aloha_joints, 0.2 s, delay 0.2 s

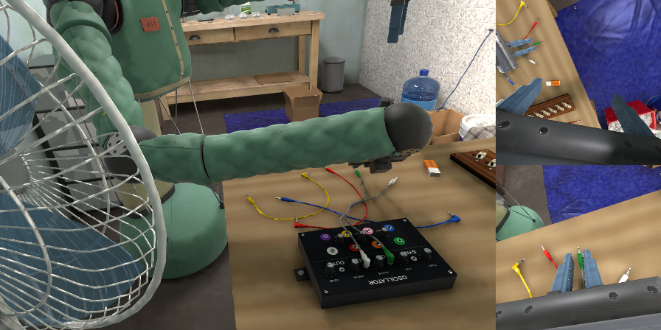R joints 55 31 -45 68 98 -101 91, 884 -203 40, -36 61 -70, 86 50 0, 16. L joints 96 18 -86 76 93 -97 58, 900 -23 295, 0 0 -100, 0 100 0, 110. Torso joints 563. Camera 969 -866 409, -44 75 -50, 88 47 -7
[1.670, 0.322, -1.493, 1.326, 1.627, -1.695, 1.012, 1.00, 0.962, 0.533, -0.791, 1.194, 1.719, -1.770, 1.589, 0.15, 0.563]

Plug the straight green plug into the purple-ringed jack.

[1.670, 0.322, -1.493, 1.326, 1.627, -1.695, 1.012, 1.00, 0.939, 0.530, -0.793, 1.194, 1.707, -1.748, 1.580, 0.15, 0.563]
